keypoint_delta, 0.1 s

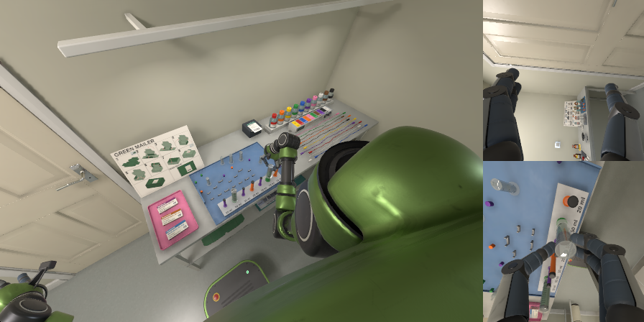R 164 733 543, 5 100 -3, 80 -6 -59, 20, tips 0 -18 144, 12 19 146, -12 20 146. L -642 511 25, -92 0 39, 0 100 0, 126, tips 0 75 145, 12 -74 147, -12 -74 147. Base. Head -33 52. Camera 899, 0 78 62, 100 0 0

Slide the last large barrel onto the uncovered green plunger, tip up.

R501537500511499491487500509t500525488i500476489m500477490 L500500501 B500500500
